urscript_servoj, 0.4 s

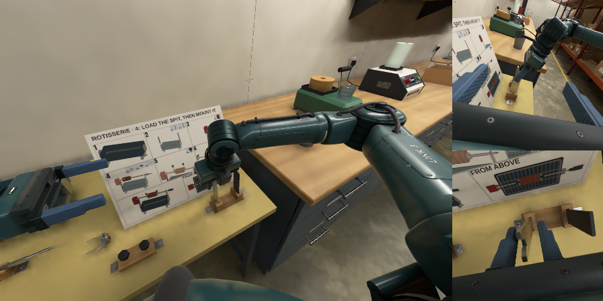R joints 89 33 -93 115 71 -81 -111, 443 -72 123, 29 6 -95, 26 -96 2, 30. L joints 6 37 11 125 -67 69 -39, 383 164 266, 26 -96 -7, -96 -26 10, 110. Torso joints 388. Base. Head -15 38. Camera 113 -22 509, 76 -20 -62, -25 -97 0
servoj([1.5556, 0.5684, -1.6267, 2.0036, 1.2436, -1.4173, -1.9448]) # right
rq_move(186) # right
servoj([0.1011, 0.6386, 0.2002, 2.1845, -1.1746, 1.2119, -0.6842]) # left
rq_move(0) # left
set_torso([0.388])
set_base([0.000, 0.000, 0.0000])
set_head([-0.2544, 0.6666])

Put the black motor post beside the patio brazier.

servoj([1.5561, 0.5683, -1.6262, 2.0040, 1.2445, -1.4180, -1.9448]) # right
rq_move(255) # right
